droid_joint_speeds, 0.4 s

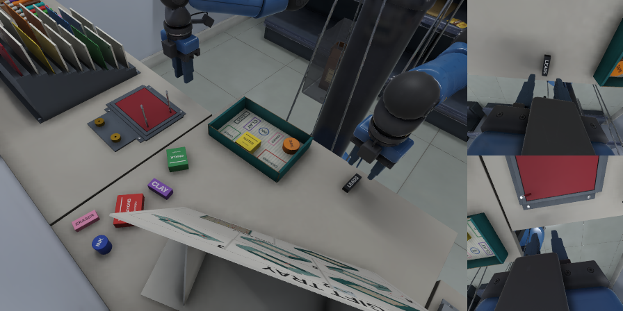R joints 28 -4 108 0 -104 -25, 372 -371 888, 1 0 -100, -6 -100 0, 26. L joints -13 -9 111 0 -111 1, 340 158 883, -14 3 -99, -20 -98 0, 40. Torso joints 771. Base. Camera 818 134 1384, -50 -35 -79, -62 79 4

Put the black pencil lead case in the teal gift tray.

[0.00, 0.00, 0.00, 0.00, 0.00, 0.00, 0.72, 0.01, -0.02, -0.43, 0.01, 0.45, 0.10, 0.57, 0.000, 0.000, 0.000, 0.000]
